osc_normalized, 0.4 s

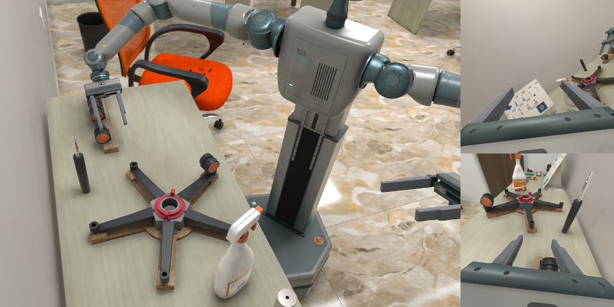R 516 -563 129, 43 72 -54, 83 -55 -7, 76. L 562 404 466, 68 -73 -7, -69 -60 -41, 128. Base. Camera 1264 358 1092, -64 -35 -68, -56 82 9

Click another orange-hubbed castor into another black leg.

[0.044, -0.189, -0.071, 0.009, 0.005, -0.026, -0.19, 0.000, -0.002, 0.001, 0.000, 0.000, 0.000, -1.00, 0.000, 0.000, 0.000]
